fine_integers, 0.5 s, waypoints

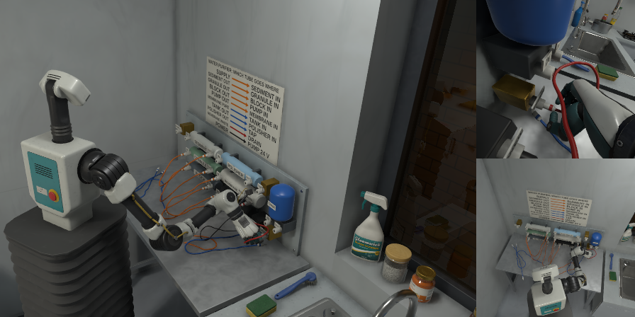R 450 -547 874, 36 -19 -91, -47 -88 0, 8, tips 18 30 106, 18 63 108, 6 43 74, -10 40 66, -22 39 59. Base. Camera -906 -1128 1970, 80 41 -44, 47 -88 5
44978,-54658,87363,28910,-7235,6131,838,1808,2989,10625,1768,6320,10787,619,4335,7421,-1029,4047,6570,-2158,3868,5930,0,0,0

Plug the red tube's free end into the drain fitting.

42535,-51791,92745,28914,-7240,6110,748,1709,3089,10625,1739,6280,10768,658,4319,7388,-1033,4063,6592,-2044,3972,6035,-16,11,-3
